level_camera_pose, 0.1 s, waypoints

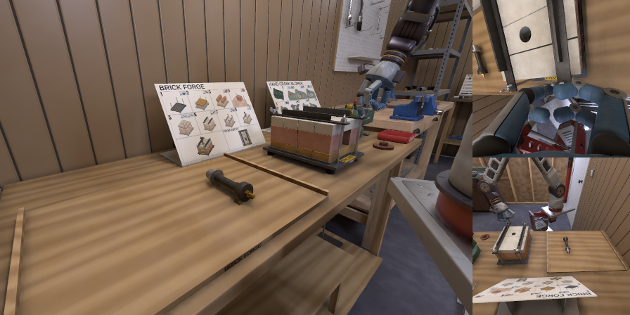R 398 98 701, -41 91 -5, 77 37 51, 0, tips 0 0 147, 18 11 109, -18 11 109, -18 -11 109. Base. Camera 1096, 0 34 94, 100 1 0
R599524425459591495577537551000t500500500i500500500m500500500r500500500 B500500500

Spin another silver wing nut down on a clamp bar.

R599524431458591495577538551000t500501500
